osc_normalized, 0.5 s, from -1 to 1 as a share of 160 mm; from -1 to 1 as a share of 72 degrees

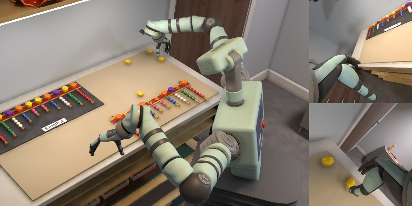R 522 -542 56, -1 0 -100, -51 -86 0, 47, tips 12 9 105, 17 69 105, 3 69 105. L 476 373 182, 0 0 -100, -96 -29 0, 81, tips 13 10 103, 18 -89 104, 3 -90 105. Base. Camera 112 1371 1227, 17 -77 -61, -96 -28 9

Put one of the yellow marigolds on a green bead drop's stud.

[0.007, 0.022, -0.128, 0.000, 0.000, 0.000, 0.11, 0.005, 0.039, 0.000, 0.000, -0.032, 0.000, 0.000, -0.032, 0.000, 0.000, 0.000, 0.000, 0.000, 0.000, 0.000, -1.00, 0.000, 0.000, 0.000, 0.000, 0.000, 0.000, 0.000, 0.000, 0.000, 0.000, 0.000, 0.000]
